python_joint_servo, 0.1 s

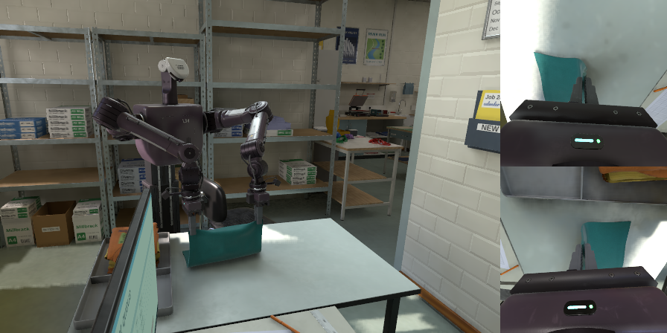R joints 110 26 -128 98 -59 9 85, 511 -141 154, 8 -2 -100, -96 27 -9, 5. L joints 104 17 -125 78 -59 16 47, 580 113 154, 8 -2 -100, 96 -27 9, 5. Torso joints 741. Base. Camera 1467 -639 662, -76 60 -24, 62 78 2
right.servo_j([1.913, 0.452, -2.226, 1.705, -1.029, 0.150, 1.489])
right.gripper.move(0.005)
left.servo_j([1.822, 0.304, -2.186, 1.357, -1.024, 0.277, 0.813])
left.gripper.move(0.005)
torso.move(0.741)
base.move(0.000, 0.000, 0.000)

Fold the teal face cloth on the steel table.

right.servo_j([1.915, 0.459, -2.225, 1.748, -1.024, 0.106, 1.510])
left.servo_j([1.827, 0.341, -2.180, 1.420, -1.008, 0.228, 0.834])
